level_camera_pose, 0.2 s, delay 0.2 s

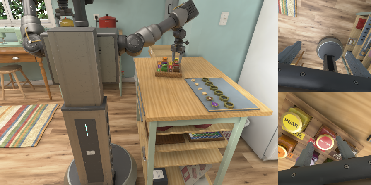R 303 455 1340, 0 100 0, 63 0 -77, 56. L -548 209 1401, 0 100 0, 100 0 6, 110. Base. Camera 1390, 0 49 87, 100 -1 0
R576614585500600500563500423056 L363552600500600500600500506110 B500500500

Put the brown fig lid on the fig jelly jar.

R576611584500600500563500423057
